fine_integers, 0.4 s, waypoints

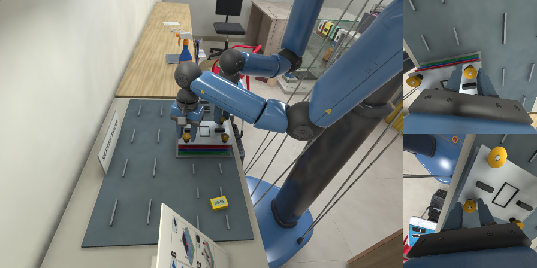R 324 -68 104, 0 0 -100, 81 59 0, 36. L 458 32 103, 0 0 -100, 93 -36 0, 36. Base. Camera 470 555 593, -9 -73 -68, -100 6 6
32419,-6786,10350,14276,27942,49,3614,45805,3228,10291,25922,17729,8,3572,0,0,0

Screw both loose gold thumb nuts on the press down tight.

32361,-6805,10404,7459,30429,-40,3614,45823,3280,10340,21249,23122,14,3572,1,-18,0
